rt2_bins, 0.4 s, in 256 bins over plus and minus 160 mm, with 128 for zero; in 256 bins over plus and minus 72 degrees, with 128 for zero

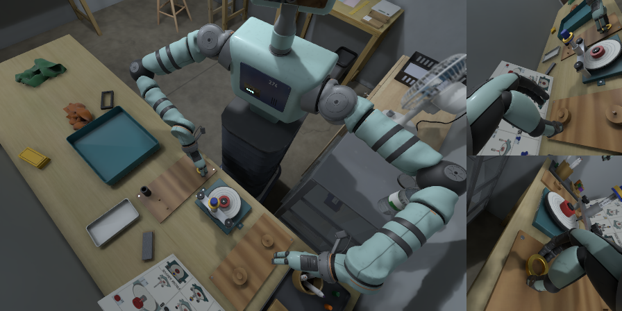R 355 -88 20, 0 1 -100, 43 90 1, 34, tips 13 15 104, 18 62 105, 3 62 105. L 486 345 196, 8 -15 -99, -50 85 -17, 41, tips 12 -12 105, 17 -66 105, 3 -66 105. Base. Camera 609 209 850, -41 -24 -88, -58 81 5

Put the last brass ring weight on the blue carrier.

0 128 128 134 128 128 128 194 128 128 128 128 128 128 128 127 128 128 128 128 128 128 128 125 128 128 128 128 128 128 128 128 128 128 128 128
